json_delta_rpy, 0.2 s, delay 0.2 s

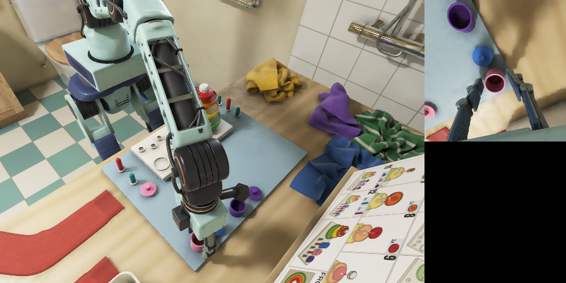R 667 -183 45, 0 1 -100, 98 -22 -1, 57. Base. Camera 839 -351 634, -46 50 -74, 70 71 4

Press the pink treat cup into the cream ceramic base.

{"arm": {"grip": 0.12}}
